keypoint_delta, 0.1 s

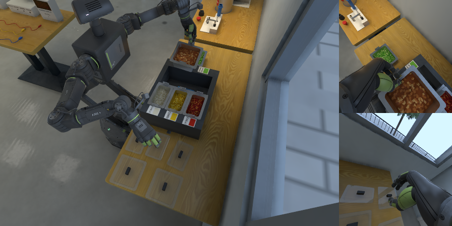R -76 814 375, 24 96 -10, 63 -24 -74, 30, tips 15 24 124, 24 69 125, 6 69 125, -10 40 66, -22 39 60. L 127 759 1003, 2 78 -63, -50 -53 -68, 0, tips 18 -39 124, 21 -56 122, 3 -53 118, -10 -40 66, -22 -39 60. Base. Camera 1065, -1 84 54, 100 1 0

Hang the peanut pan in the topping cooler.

R499500499504499498498502504t500500500i500500500m500500500r500500500l500500500 L500499500501501502497497496t503465482i499514493m502510495r500500500l500500499 B484455524
